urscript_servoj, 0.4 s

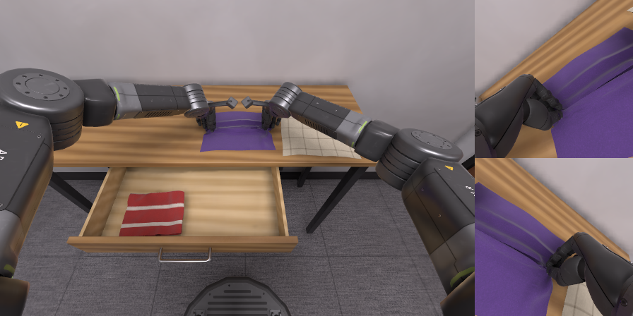R joints 73 21 -82 65 45 -56 54, 657 -103 838, 1 5 -100, 100 1 1, 0, tips 15 40 123, 21 49 125, 5 50 124, -13 47 122, -28 49 109. L joints 93 16 -121 65 65 -40 73, 654 92 838, 1 -5 -100, -100 -1 -1, 0, tips 16 -34 124, 22 -47 125, 3 -46 125, -13 -47 121, -28 -49 109. Torso joints 296. Base. Head 0 50. Camera 90 0 1379, 61 0 -79, 0 -100 0
servoj([1.2690, 0.3633, -1.4240, 1.1278, 0.7894, -0.9720, 0.9450]) # right
rq_move(255) # right
set_thumb([0.015, 0.040, 0.123]) # right
set_index([0.021, 0.049, 0.125]) # right
set_middle([0.005, 0.050, 0.124]) # right
set_ring([-0.013, 0.047, 0.122]) # right
set_little([-0.028, 0.049, 0.109]) # right
servoj([1.6203, 0.2733, -2.1177, 1.1323, 1.1338, -0.6926, 1.2768]) # left
rq_move(255) # left
set_thumb([0.016, -0.034, 0.124]) # left
set_index([0.022, -0.047, 0.125]) # left
set_middle([0.003, -0.046, 0.125]) # left
set_ring([-0.013, -0.047, 0.121]) # left
set_little([-0.028, -0.049, 0.109]) # left
set_torso([0.296])
set_base([0.000, 0.000, 0.0000])
set_head([0.0002, 0.8720])

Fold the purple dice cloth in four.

servoj([1.2655, 0.3612, -1.4248, 1.1224, 0.7873, -0.9678, 0.9450]) # right
rq_move(254) # right
set_thumb([0.019, 0.067, 0.110]) # right
set_index([0.019, 0.033, 0.117]) # right
set_middle([0.005, 0.042, 0.120]) # right
set_ring([-0.013, 0.048, 0.122]) # right
set_little([-0.028, 0.050, 0.109]) # right
servoj([1.6156, 0.2733, -2.1180, 1.1279, 1.1320, -0.6890, 1.2761]) # left
set_thumb([0.019, -0.066, 0.110]) # left
set_index([0.018, -0.030, 0.116]) # left
set_middle([0.004, -0.038, 0.121]) # left
set_ring([-0.013, -0.047, 0.122]) # left
set_little([-0.028, -0.050, 0.109]) # left
set_base([0.000, 0.000, -0.0002])
